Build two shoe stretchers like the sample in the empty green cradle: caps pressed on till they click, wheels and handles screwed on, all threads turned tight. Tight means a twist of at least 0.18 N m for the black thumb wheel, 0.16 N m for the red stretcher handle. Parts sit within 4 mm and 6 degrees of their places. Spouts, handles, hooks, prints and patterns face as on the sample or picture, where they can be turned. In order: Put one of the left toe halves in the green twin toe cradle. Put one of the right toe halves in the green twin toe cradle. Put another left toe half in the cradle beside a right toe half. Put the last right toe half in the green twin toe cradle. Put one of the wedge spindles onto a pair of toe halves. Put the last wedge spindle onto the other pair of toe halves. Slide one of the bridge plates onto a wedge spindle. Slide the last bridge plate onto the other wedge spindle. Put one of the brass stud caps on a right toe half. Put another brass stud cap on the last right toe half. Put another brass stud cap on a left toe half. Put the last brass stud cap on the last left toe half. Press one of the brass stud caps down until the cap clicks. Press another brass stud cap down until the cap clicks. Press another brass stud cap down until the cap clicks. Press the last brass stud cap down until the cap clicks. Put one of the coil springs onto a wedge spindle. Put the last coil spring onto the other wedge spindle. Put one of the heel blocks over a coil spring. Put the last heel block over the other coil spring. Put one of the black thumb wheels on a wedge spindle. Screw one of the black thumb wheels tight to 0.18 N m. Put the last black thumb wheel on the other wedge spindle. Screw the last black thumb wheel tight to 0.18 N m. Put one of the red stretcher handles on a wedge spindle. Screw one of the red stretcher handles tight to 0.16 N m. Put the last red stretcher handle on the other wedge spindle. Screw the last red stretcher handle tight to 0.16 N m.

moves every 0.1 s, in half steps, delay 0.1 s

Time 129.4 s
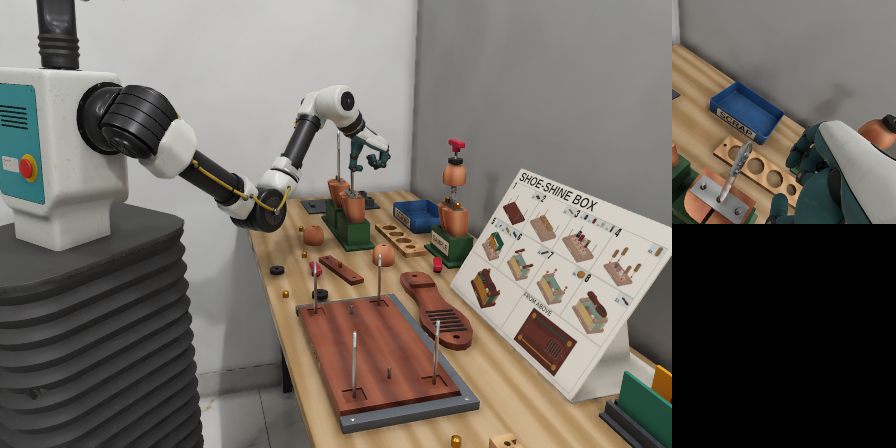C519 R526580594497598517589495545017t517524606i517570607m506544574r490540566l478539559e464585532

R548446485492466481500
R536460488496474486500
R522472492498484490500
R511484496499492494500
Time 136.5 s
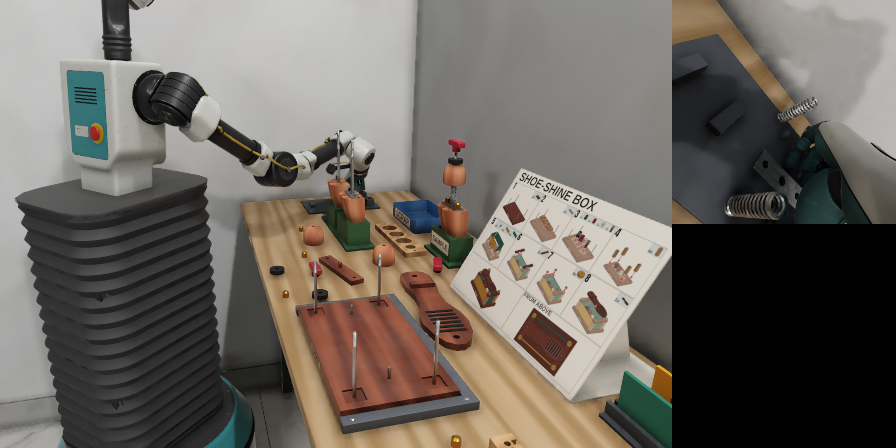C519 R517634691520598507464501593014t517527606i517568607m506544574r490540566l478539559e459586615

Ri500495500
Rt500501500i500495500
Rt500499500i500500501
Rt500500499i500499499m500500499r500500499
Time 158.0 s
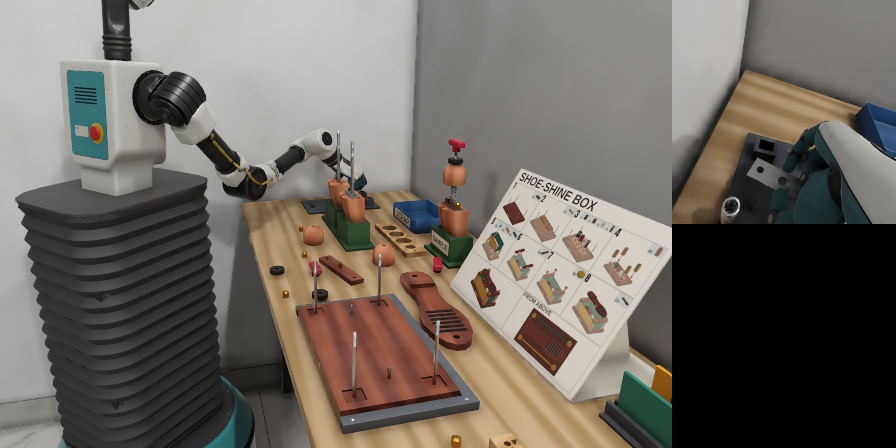C519 R512622694497596528600502504010t518529607i518564608m506544566r490542558l479541553e437596620

R474436456495502509500m500500501r500500501l500500501
R469442439497504510500
R472456439497504513500i501495497
R477468446497504513500t500503498i501494497m500500499r500500499l500500499
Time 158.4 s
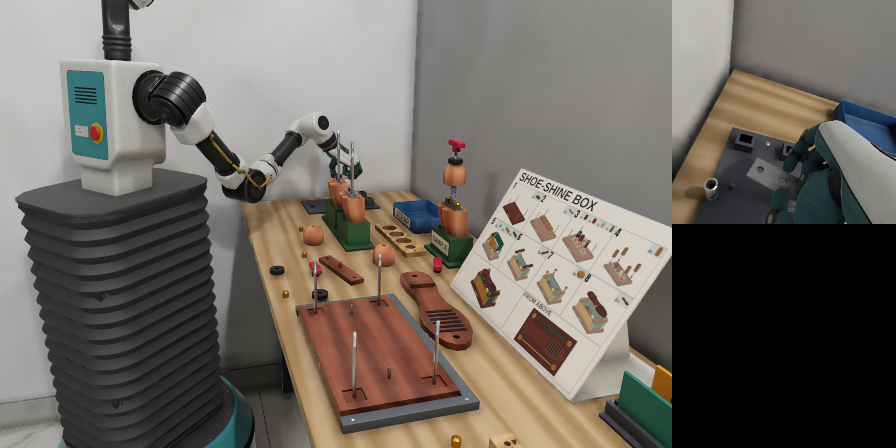C519 R507611683491596526600509501010t518529607i518564608m506544567r490542559l478541554e437598617

R486480463498502509500t500504498i501493497m500500497r500501498l500501498
R492488478501502506500
R496492492500500503500t500502498i501495498r500501498
R497494498
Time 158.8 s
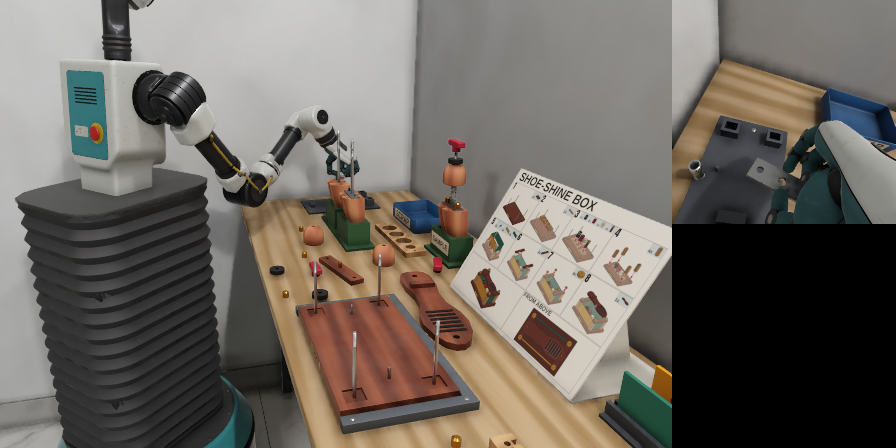C519 R505608677487596526599514500010t518529607i518563608m506544564r490543557l478541552e438600615

Ri500496498m500500501r500499501l501499501
Rm500500502
R498494499r500499502l501499502
R498486499e503488500
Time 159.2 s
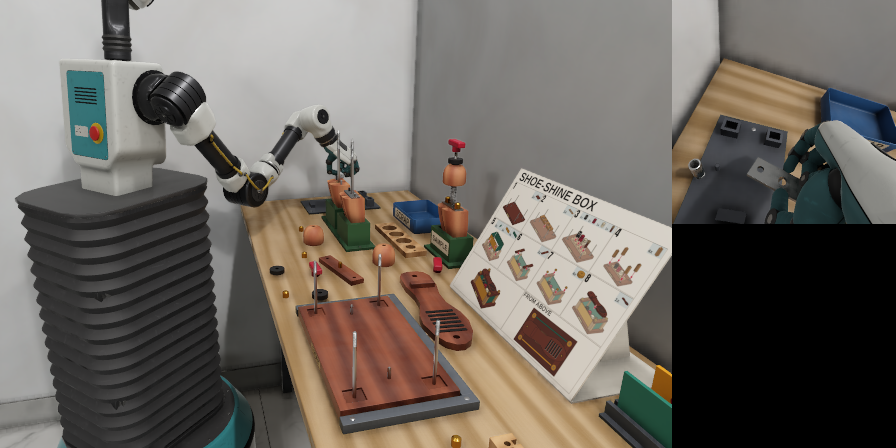C519 R505608677487596526599514500010t518529606i518564608m506544566r490542558l479540553e438599615

R497472500e501474498
R497460500e500460497
R497452500e500452497
R498446499e501448498
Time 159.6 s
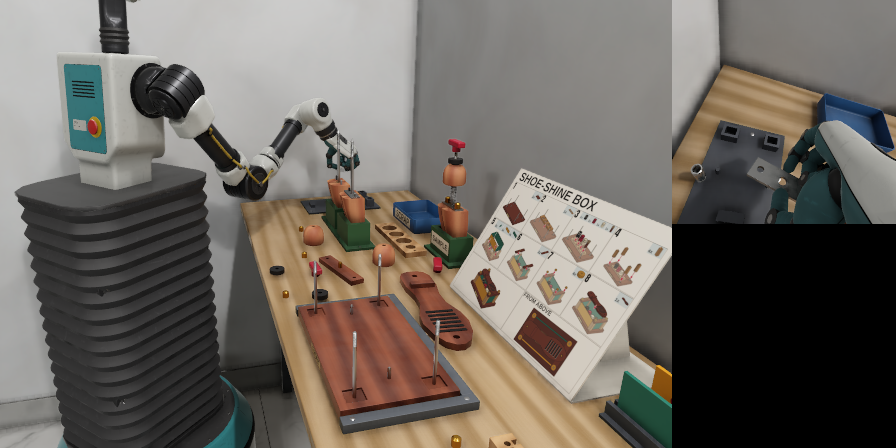C519 R505600677487596526599514500010t518529606i518564608m506544566r490542559l479540554e438592615

R498446499e501450498
R498452499e500452497
R497458500e498454496
R497458500e498454496
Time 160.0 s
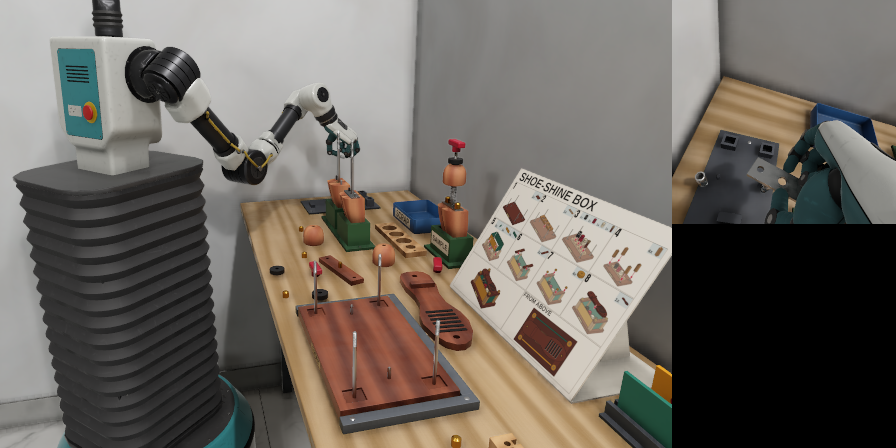C519 R505590677487596526599514500010t518529606i518564608m506544566r490542559l479540554e438581615

R496458499e499456494
R496458499t499501499i501495498m500500501e499456494
R497456500e499454494
R498456499e501454496
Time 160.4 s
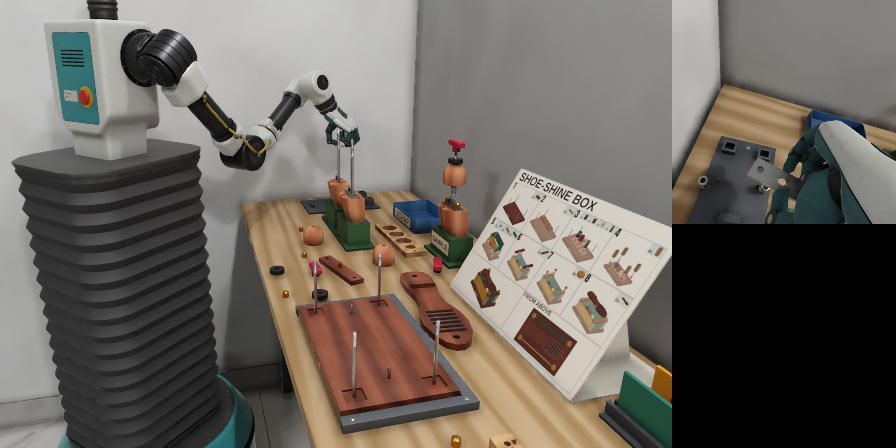C519 R505582677487596526599514500010t518529607i518563608m506544567r490542559l479540554e438571614

R498458499e501456496
R497460500e500456497
R497460500e498456496
R496456499e500456497
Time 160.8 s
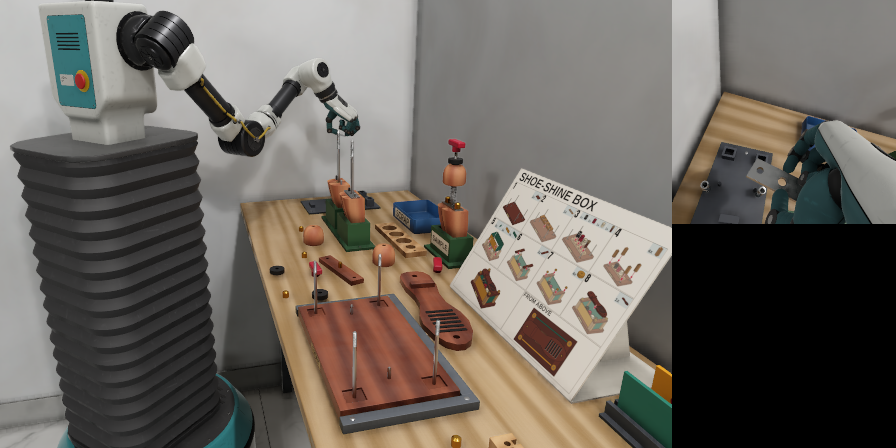C519 R505573677487596526599514500010t517529607i518563608m506544567r490542559l479540554e437562614

R497458498e501458496
R497460498e500458497
R498462499e501458496
R497470500e499462494
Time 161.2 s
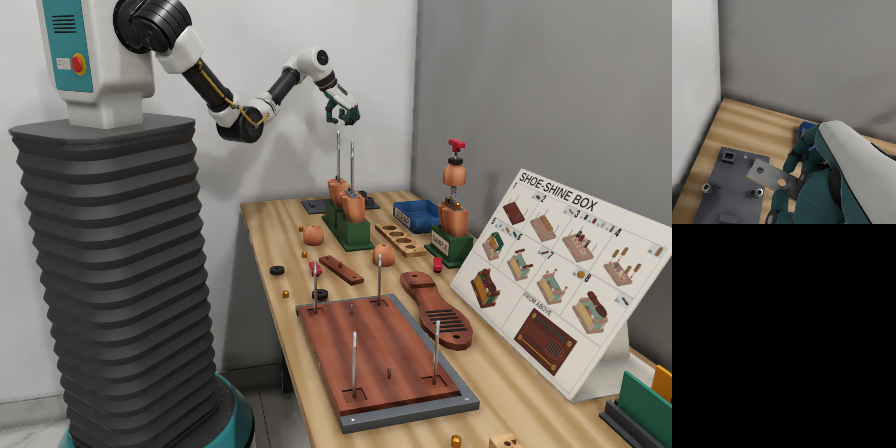C519 R505566677487596526599514500010t517529607i518563608m506544567r490542559l479540554e437555613

R497482500e498478496
hold
hold
hold
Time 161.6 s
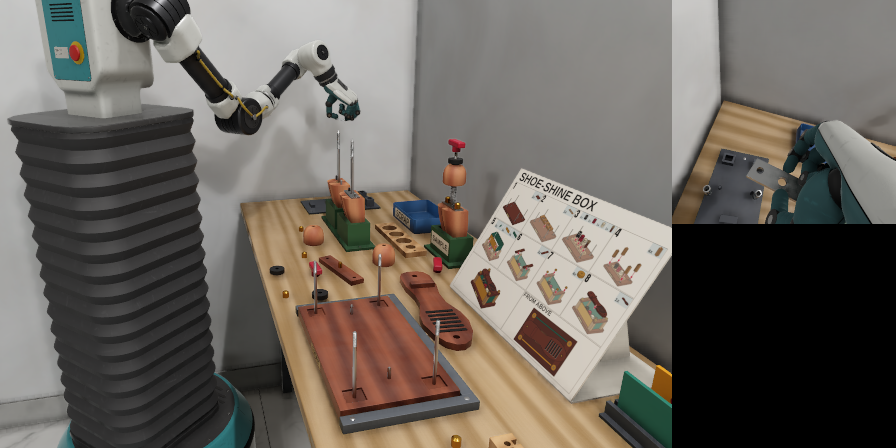C519 R505564677487596526599514500010t517529607i518563608m506544567r490542559l479540554e437550612

hold
hold
R496494499 B500501500
B501505501
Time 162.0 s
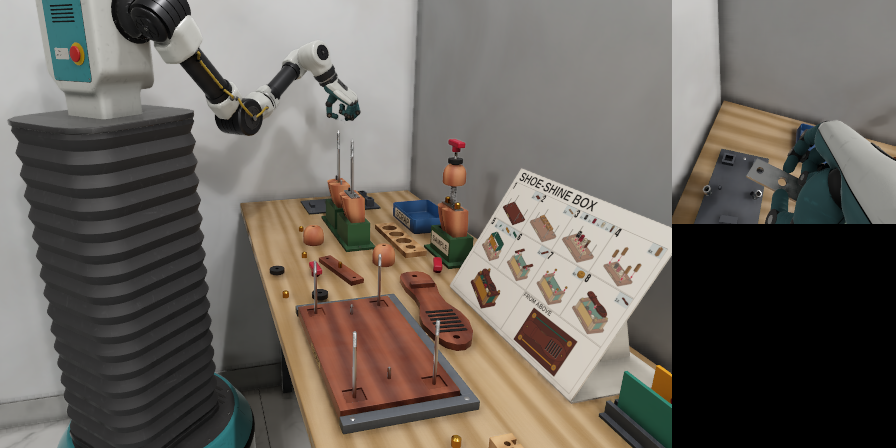C519 R505563677487596526599514500010t517529607i518563608m506544567r490542559l479540554e437550613

B501507502
hold
hold
hold
